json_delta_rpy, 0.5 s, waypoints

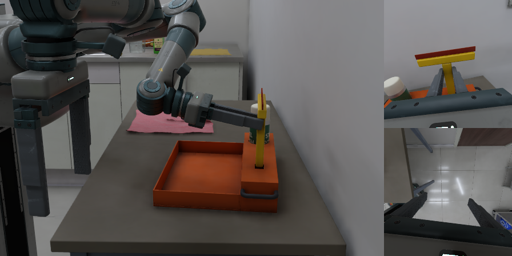R 464 -670 232, 0 0 -100, 0 -100 0, 128. L 709 -159 187, 98 6 -21, 6 -100 0, 26. Base. Camera 757 -1241 504, -18 94 -30, 98 18 0

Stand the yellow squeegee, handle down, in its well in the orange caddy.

{"right": {"position": {"x": 0.0, "y": -0.1, "z": -0.1}, "rotation": {"roll": 0.0, "pitch": -0.1, "yaw": 0.0}}, "left": {"position": {"x": 0.1, "y": 0.1, "z": -60.7}, "rotation": {"roll": 0.1, "pitch": -0.1, "yaw": 0.0}, "grip": 0.00}, "base": {"forward": -0.3, "left": -0.3, "turn_left": 0.0}}
